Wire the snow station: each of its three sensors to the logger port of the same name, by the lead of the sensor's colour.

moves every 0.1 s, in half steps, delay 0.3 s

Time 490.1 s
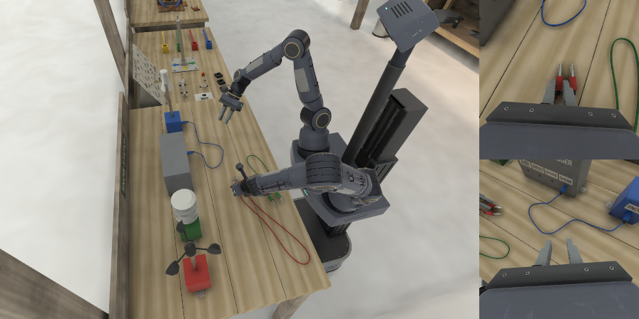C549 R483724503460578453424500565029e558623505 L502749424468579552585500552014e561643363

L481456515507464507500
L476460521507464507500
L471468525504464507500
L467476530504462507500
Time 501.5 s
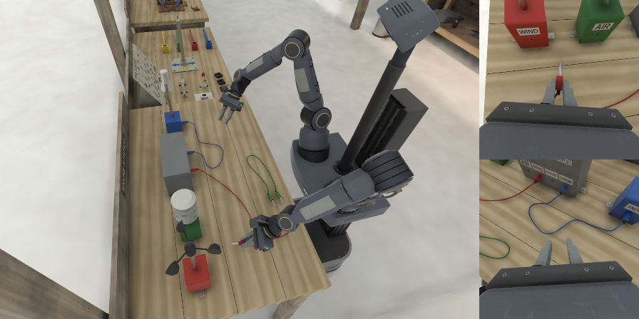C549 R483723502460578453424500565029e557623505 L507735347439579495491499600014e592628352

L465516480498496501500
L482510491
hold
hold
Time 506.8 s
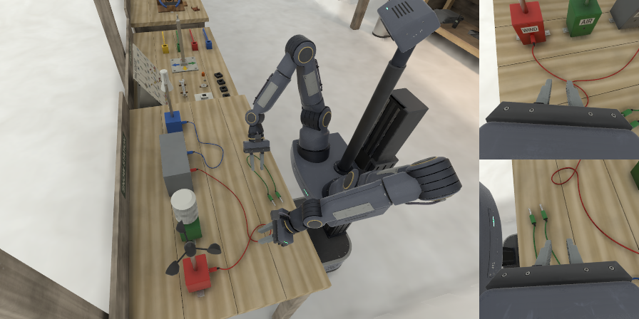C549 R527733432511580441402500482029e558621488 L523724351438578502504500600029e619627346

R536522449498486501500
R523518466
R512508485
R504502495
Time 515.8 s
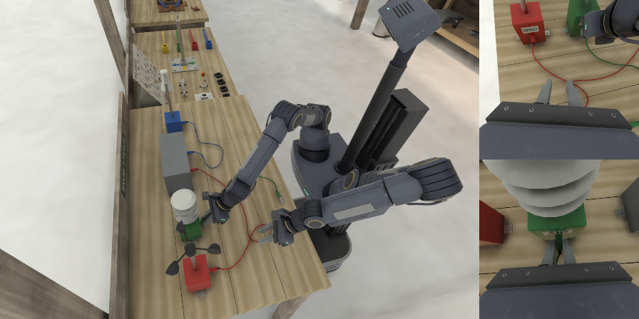C549 R470743375443581486475500597014e545654434 L523723351438578503504500600029e619627346

hold
R504496502498500501515
hold
hold
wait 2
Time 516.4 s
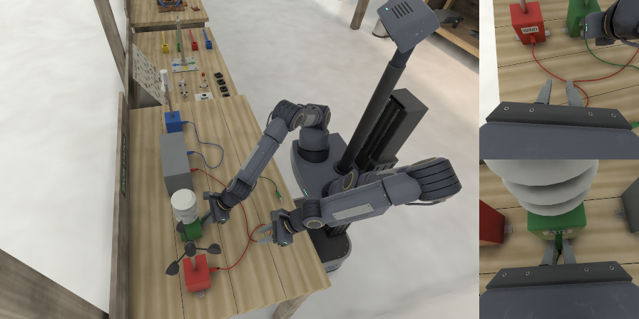C549 R470743375442580485475500597014e546653434 L523723351438578503504500600029e619627346

hold
R502500503
R517496508
R537492511500498500500
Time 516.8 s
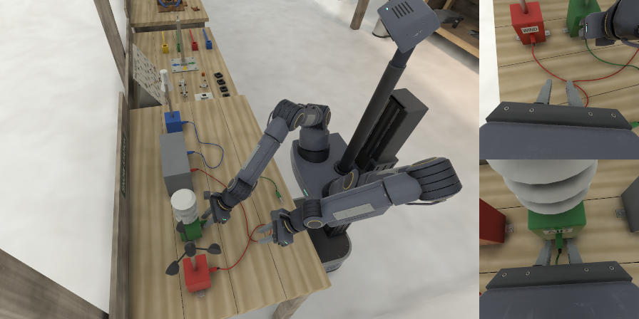C549 R470743375442580485474500597029e546653434 L523723351438578503504500600029e619627347

R553490515500492500500
R563488518500484500500e542458508
R561486519500474500500e535454520
R558486519500466500500e520456533
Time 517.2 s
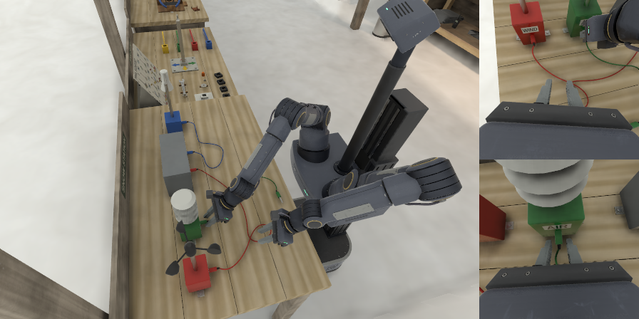C549 R474742376442580484474500597029e549650434 L523723351438578503504500600029e619627346

R553484522500464500500e507458546
R554482524500462500500
R552480528500462500500
R551480529500462500500
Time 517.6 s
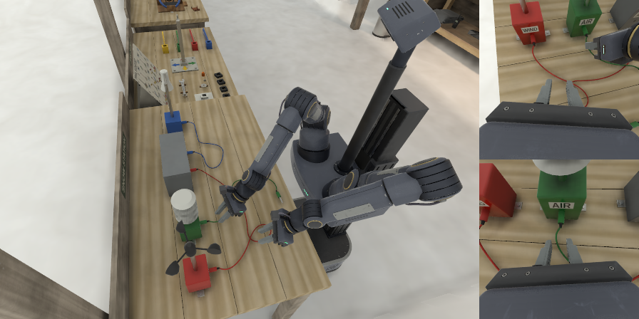C549 R486740379445580475458500591029e556641438 L523723351438578503504500600029e619627346

R552482528500462500500
R553484529499462498500
R552488530499462498500
R553490532500462500500
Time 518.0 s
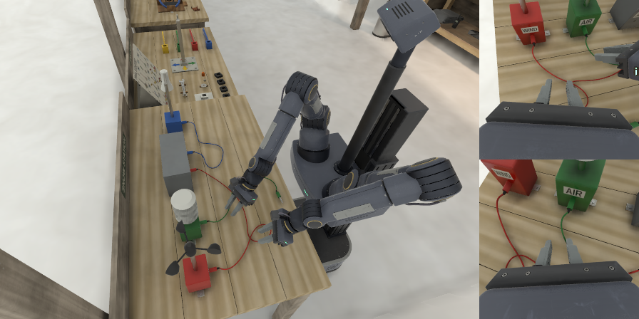C549 R497736384454580461435500576029e556633450 L523723351438578503504500600029e619627346

R554492531500462500500
R556494530500462500500
R554496534500462500500
R556498533501462497500
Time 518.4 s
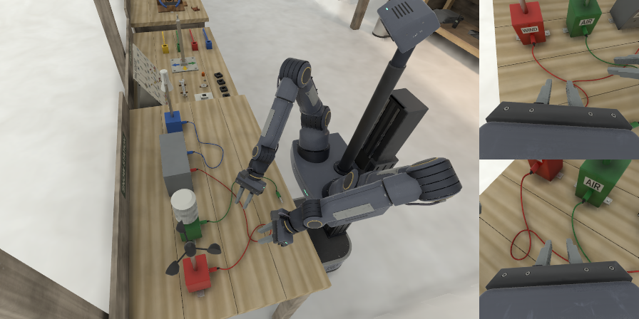C549 R507734390467580450417500556029e551628465 L523723351438578503504500600029e619627346

R556498533501462497500
R556500533499462498500
R556502533500462500500
R556506533500462500500
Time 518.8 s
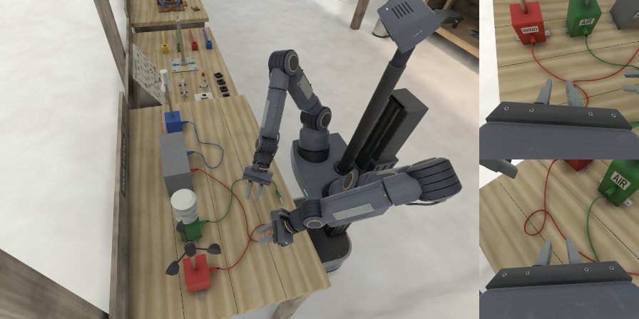C549 R519733396482580443405500531029e542631484 L523723351438578503504500600029e619627346

R556508533500462500500
R557510534499462498500
R554514534499462498500
R551518533500462500500
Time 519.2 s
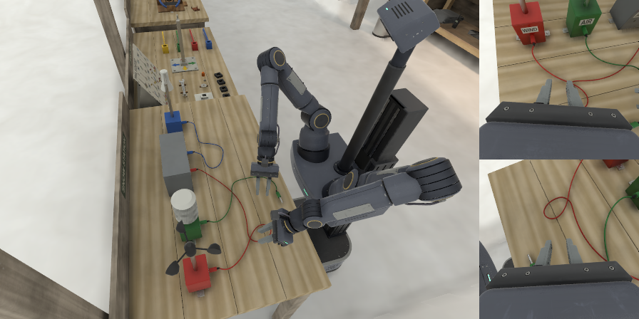C549 R530733402498580440400500504029e533639500 L523723351438578503504500600029e619627346

R549520530500464500500
R541520525500472500500e480538521
R534522523500484500500e491518508
R528520517500494500500e499500498
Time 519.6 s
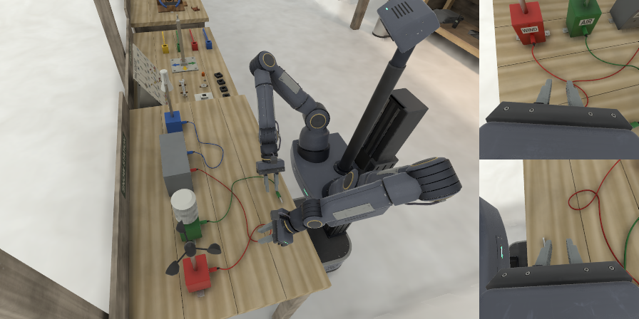C549 R541736409514580442403500476029e527650511 L523723351438578503504500600029e619627346

R517512510e501496497
R506504506e501498497
hold
R503500501
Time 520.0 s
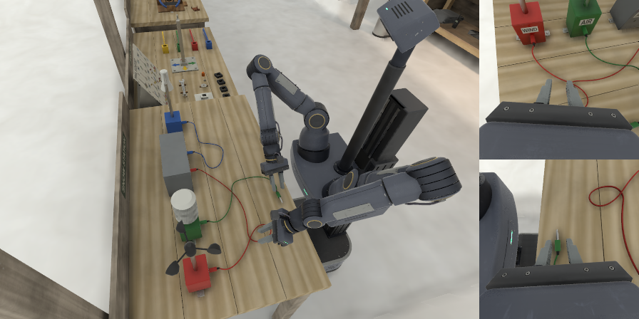C549 R548741414522580444407500464029e525655514 L523723351438578503504500600029e619627346

hold
hold
hold
R502510499500502500500
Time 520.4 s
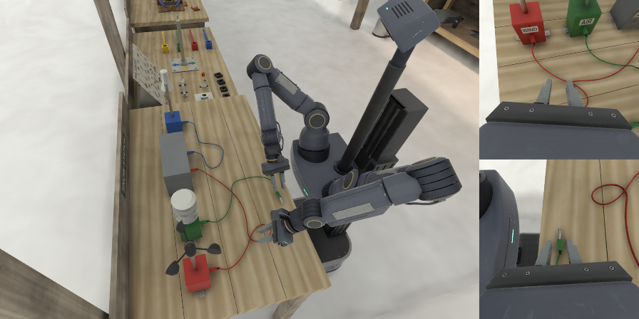C549 R549741414522580444407500464029e525654513 L523723351438578503504500600029e619627346

R503524498500506500500
R503534498500506500500
R503536501500504500500
R501532502
R501524502
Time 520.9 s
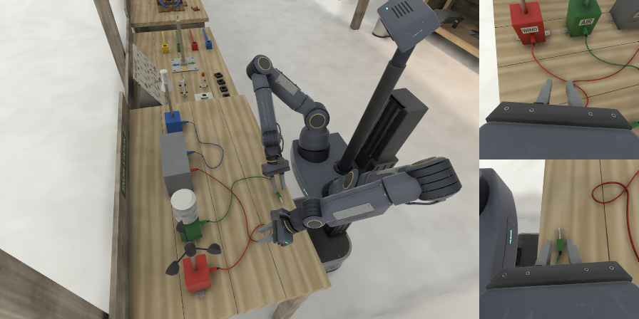C549 R549744414521580444406500465029e524653511 L523723351438578503504500600029e619627346

R501514502
hold
hold
R502498499500500500471
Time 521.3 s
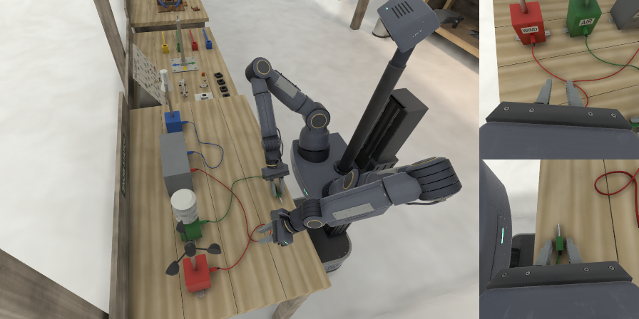C549 R549751414520580443406500467029e523653505 L523723351438578503504500600029e619627346

hold
hold
R501500502
hold
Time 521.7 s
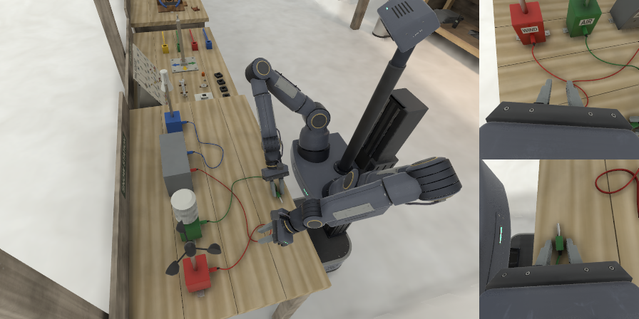C549 R549751414520580443406500467029e523653504 L523723351438578503504500600029e619627346

hold
R497490502
R492472503
R484456506501508502500
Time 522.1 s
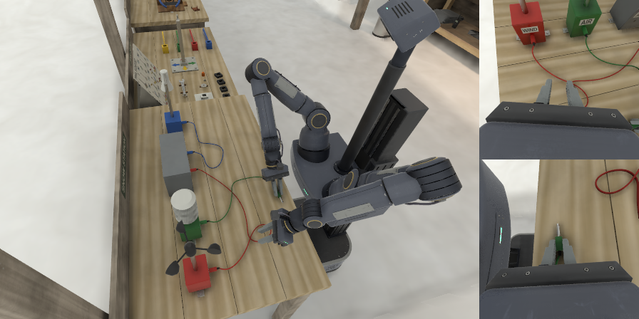C549 R549751414520580443406500467014e523653504 L523723351438578503504500600029e619627346

R478452507504520502500
R470454508506532501500
R459456511506536501500
R448462516506540501500
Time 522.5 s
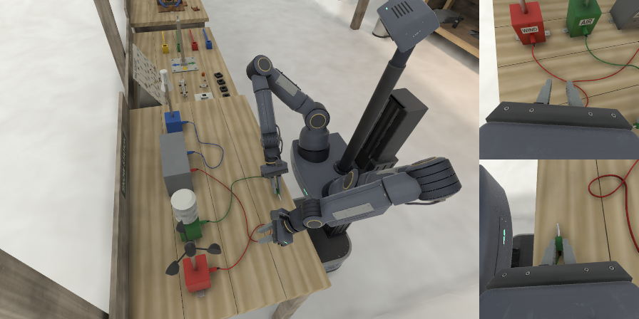C549 R547745414517580443404500471014e524653509 L523723351438578503504500600029e619627346

R443470516506538501500
R440478519507538500500
R436484519507540500500
R437490521504540499500
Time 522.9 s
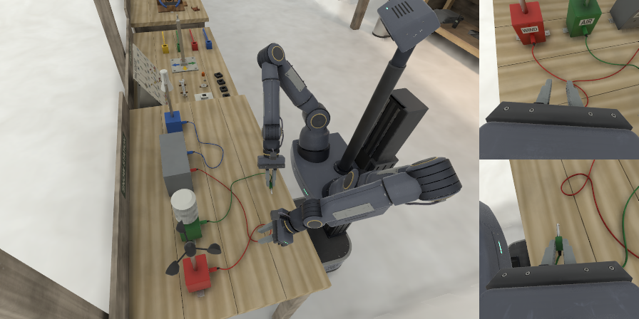C549 R538737417502583444400500497014e535640511 L523723351438578503504500600029e619627346

R436494519503540501500e531470474
R437498521503540501500
R434498520501540502500
R435498522500540500500
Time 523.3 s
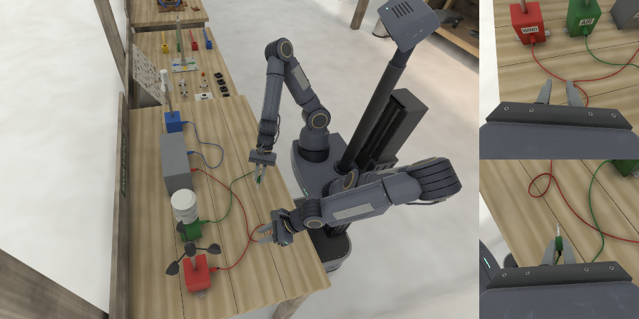C549 R524734421488585449403501525014e542633509 L523723351438578503504500600029e619627346

R437498521500538500500
R437500521499538503500
R437500521499540503500
R436500519498540504500
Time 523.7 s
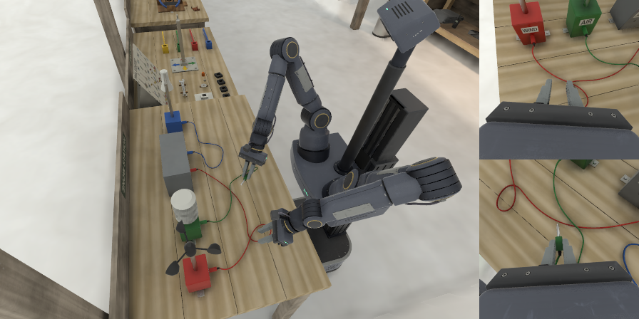C549 R511734425474585455414501552014e547629503 L523723351438578503504500600029e619627346

R436502519498540504500
R433506516496540505500
R434510513496540505500
R436512509497540507500
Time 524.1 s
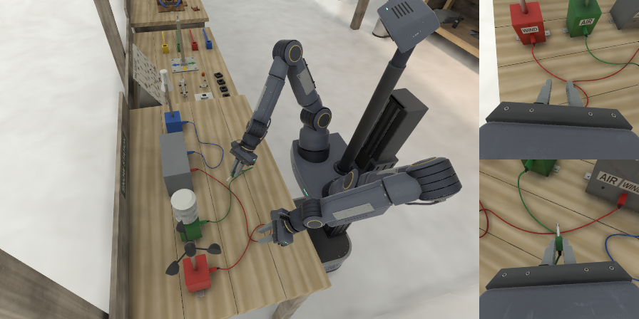C549 R497734429461584463432500573014e548627495 L523723351438578503504500600029e619627346

R438514508497540507500e495512421
R440516504497538507500e488518428
R445518501497532507500
R450520497498522504500
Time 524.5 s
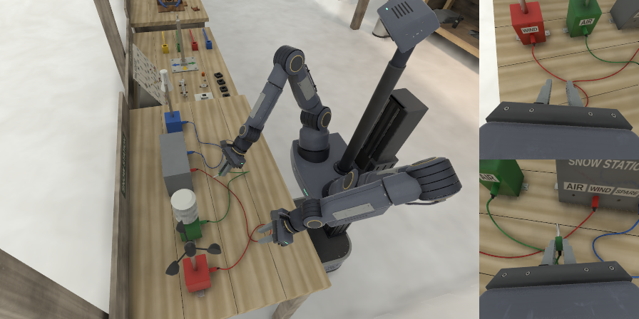C549 R483737431449582474455500589014e548627482 L523723351438578502504500600029e619627346

R459518496
R473512496
R488506496
R497500499
